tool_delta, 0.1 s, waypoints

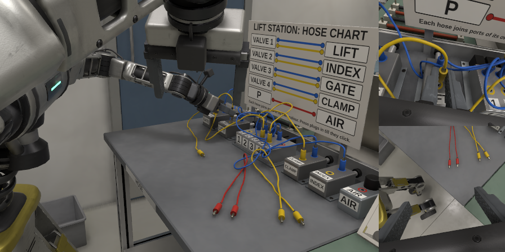R 12 114 472, 4 85 52, 99 5 -16, 100. L 140 342 1122, 81 49 32, 37 0 -93, 12. Base. Camera 431, 0 33 94, 100 0 0

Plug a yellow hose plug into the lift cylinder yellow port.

R500500499 L496500502500500499488 B500500500
